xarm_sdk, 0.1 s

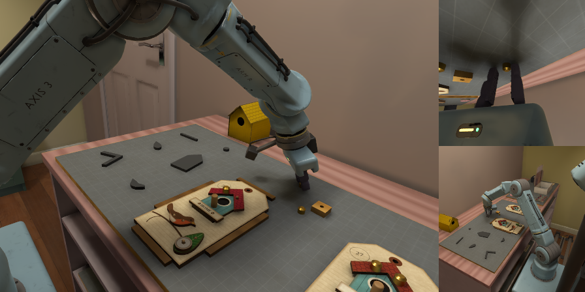R 648 -213 31, 27 -22 -94, 65 76 0, 24. Base. Camera 132 -457 332, 65 64 -40, 72 -69 7
arm.set_servo_cartesian([648.2, -213.2, 31.3, 179.8, 20.5, 139.6])
arm.set_gripper_position(283)
base.move(0.0, 0.0, 0.0)

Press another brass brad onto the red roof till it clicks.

arm.set_servo_cartesian([648.2, -213.2, 29.3, 179.8, 20.5, 139.6])
base.move(0.0, -0.1, 0.0)
